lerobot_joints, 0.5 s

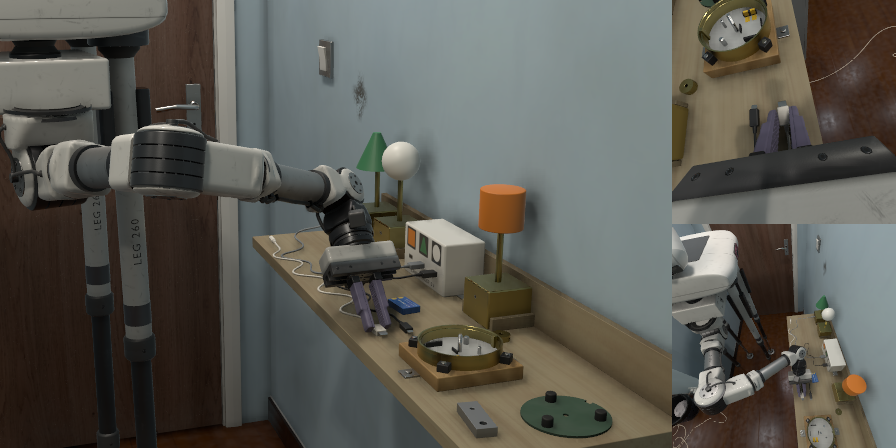R joints -8 103 -103 114 -118 100 128, 600 383 16, 69 -7 -72, -11 -99 0, 16. Torso joints 605. Base. Camera 1738 -286 518, -85 45 -26, 46 89 1
{"j1.pos": -7.5, "j2.pos": 102.9, "j3.pos": -103.0, "j4.pos": 114.1, "j5.pos": -118.2, "j6.pos": 99.8, "j7.pos": 127.6, "grip.pos": 14, "t1.pos": 604.5, "forward.pos": 0.0, "left.pos": 0.0, "turn_left.pos": 0.0}

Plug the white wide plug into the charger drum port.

{"j1.pos": -1.6, "j2.pos": 108.2, "j3.pos": -95.8, "j4.pos": 119.4, "j5.pos": -116.6, "j6.pos": 94.5, "j7.pos": 116.3, "grip.pos": 0, "t1.pos": 604.4, "forward.pos": 0.0, "left.pos": -0.1, "turn_left.pos": 0.0}
